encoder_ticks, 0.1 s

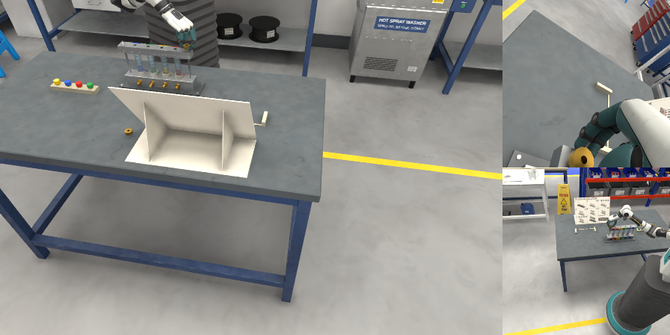R joints 23 44 96 53 -81 -12, 515 -429 1047, 0 0 -100, 95 30 0, 20, tips 15 29 124, 24 64 125, 6 64 125, -10 43 56, -22 42 51. Torso joints 448. Base. Camera 1522 -1242 1663, -45 54 -71, 76 64 1
2309,2547,3139,2655,1128,1916,20,15,29,124,24,64,125,6,64,125,-10,43,56,-22,42,51,448,0,0,2048

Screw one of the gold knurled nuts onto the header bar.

2284,2486,3196,2438,1107,2171,5,16,44,120,22,56,123,6,56,122,-11,43,56,-21,41,51,448,0,0,2048
